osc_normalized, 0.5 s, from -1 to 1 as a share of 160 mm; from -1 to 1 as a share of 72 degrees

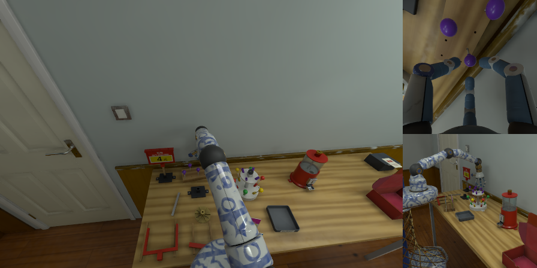R 709 52 119, 10 -4 -99, 99 2 10, 37, tips 0 -27 147, 23 13 146, -23 13 146. Base. Camera 27 141 845, 80 -9 -59, -12 -99 0

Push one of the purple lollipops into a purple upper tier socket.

[0.012, 0.001, -0.137, -0.012, 0.023, -0.001, 0.60, 0.000, 0.031, 0.002, -0.017, -0.010, 0.000, 0.024, -0.012, 0.000, 0.000, 0.000, 0.000]
